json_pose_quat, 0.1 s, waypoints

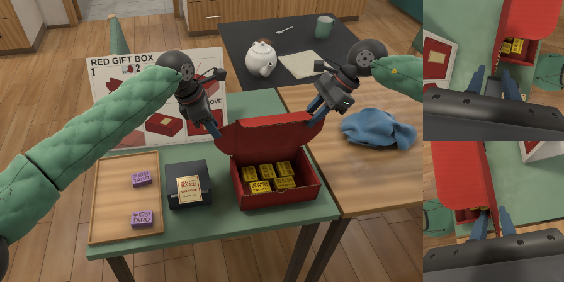R 870 -195 981, 2 54 -84, 100 -4 0, 24. L 882 67 988, -2 -42 -91, -100 4 0, 34. Base. Camera 267 191 1566, 70 -13 -71, -20 -98 -2
{"right": {"position": [0.870, -0.195, 0.981], "rotation": [0.196, -0.693, -0.664, -0.202], "gripper": 0.024}, "left": {"position": [0.882, 0.067, 0.988], "rotation": [0.156, 0.677, -0.704, 0.148], "gripper": 0.034}, "base": [0.000, 0.000, 0.000]}

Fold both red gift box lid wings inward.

{"right": {"position": [0.868, -0.236, 0.978], "rotation": [0.154, -0.704, -0.675, -0.158]}, "left": {"position": [0.881, 0.061, 0.977], "rotation": [0.154, 0.681, -0.700, 0.149]}}
